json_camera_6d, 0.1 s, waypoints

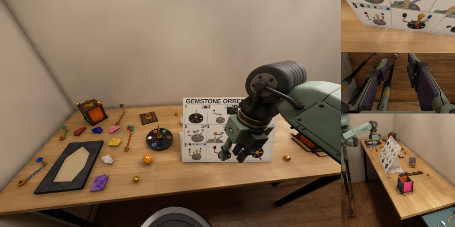R 195 133 366, 0 79 62, 99 -7 8, 40. Base. Camera 514, 0 -79 -62
{"arm": {"position": [0.195, 0.133, 0.366], "rotation": [-0.107, -0.614, 0.782, 0.994, -0.070, 0.081], "gripper": 0.040}, "base": [0.000, 0.000, 0.000]}

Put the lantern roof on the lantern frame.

{"arm": {"position": [0.195, 0.132, 0.367], "rotation": [-0.107, -0.614, 0.782, 0.994, -0.069, 0.082], "gripper": 0.040}, "base": [-0.019, 0.055, 0.000]}
